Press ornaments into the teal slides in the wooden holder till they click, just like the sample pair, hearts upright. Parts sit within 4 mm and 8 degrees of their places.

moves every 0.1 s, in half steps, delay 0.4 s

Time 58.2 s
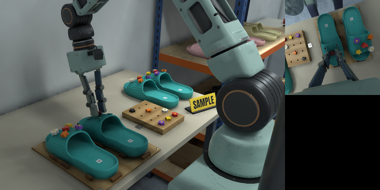C525 R473612463522596482437500422021e512496426

R498474507500502500500
R517468512504514502500
R540470520508526504500
R568478524509530506500
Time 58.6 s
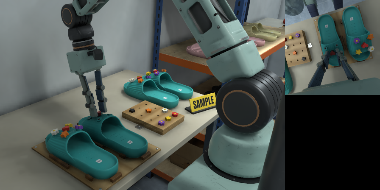C525 R473612463522596482437500422027e512496426

R586492527509532506500
R595502529509534506500
R595506526511532504500
R592510525510532503500
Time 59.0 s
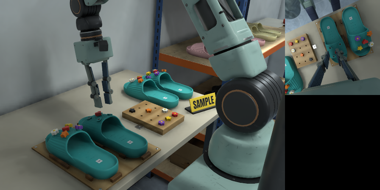C525 R478605466518597483427502431027e517492424

R595516526510534503500
R595522526511532504500
R593524523511532504500
R587528522511532504500
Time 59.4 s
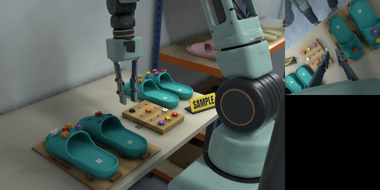C525 R499606472510599487413503451027e529485421

R574534522511532504500
R555538513510532503500
R534536509510530503500
R515520504507518502500
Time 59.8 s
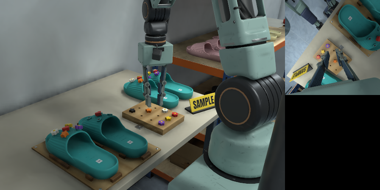C525 R519611478504600493403502475027e537482420

R506506501
hold
hold
R498516501
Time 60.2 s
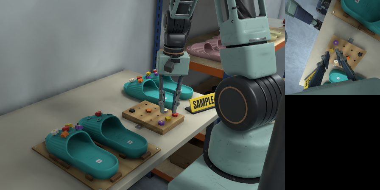C525 R530618481500600500400500498027e540483422

R501528502499500498500
R501530502
R501522502
R500512500
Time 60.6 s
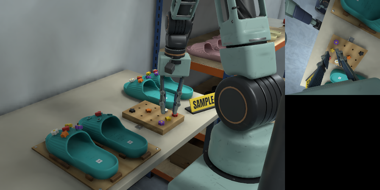C525 R530619481500600500400500498027e540483422

R499504498
hold
R500500500
hold
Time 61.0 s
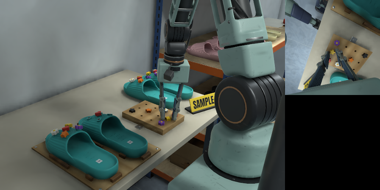C525 R530624481500600500400500499027e538485427

hold
R500500500500500500473
hold
hold
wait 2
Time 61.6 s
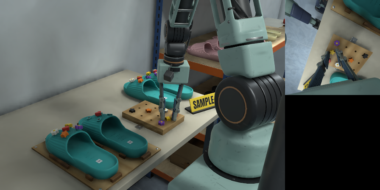C525 R530625481500600500400500499027e538485427

hold
R500492500
R500480500
R488466497499496498500
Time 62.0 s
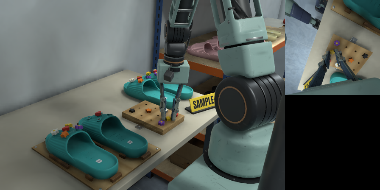C525 R530625481500600500400500499020e538485427

R466456491496486495500
R438452484496476491500
R416456479495470486500
R401460475494466485500
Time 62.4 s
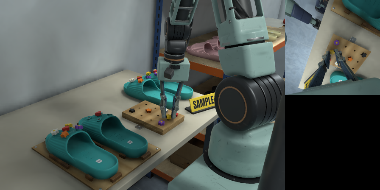C525 R530622481500600500400500498020e538484425

R397466473492466486500
R395470474492466489500
R394476473492466489500
R395478474493466488500
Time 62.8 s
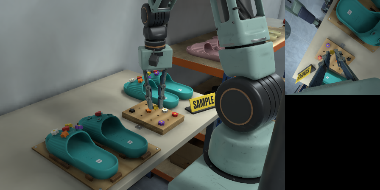C525 R515612477509600497402508479020e535482419

R395480474493466488500
R394484473493466488500
R391490472493466488500
R402502474494468489500
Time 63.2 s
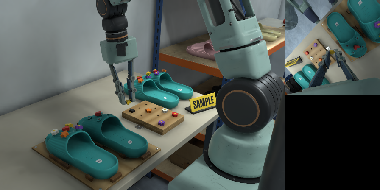C525 R492605471520598495413515454020e525485418

R422518476494472489500
R451524485497480492500
R481518495
R499508498
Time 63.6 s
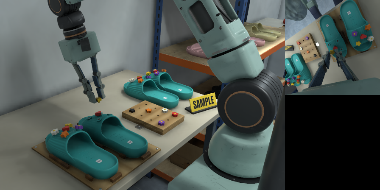C525 R469602465531595497429520432020e511493419

hold
hold
hold
R510516497
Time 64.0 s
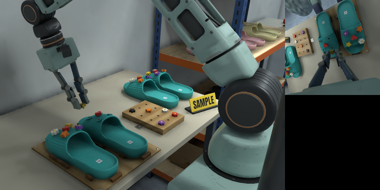C525 R460606462536593499439522424020e501501420

R518532494500502500500
R518532497
R510524500
R507518500
R507518500
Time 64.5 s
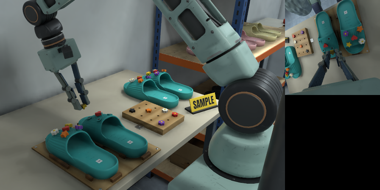C525 R461608462535594499439522424020e502501420

R508524501
R510528500
R510526500
hold
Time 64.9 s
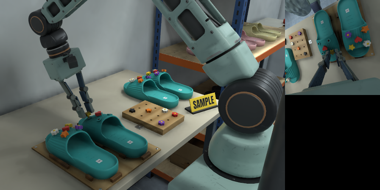C525 R464613461535594498438522425020e502501420

hold
R503512500
R497498500
R497496500
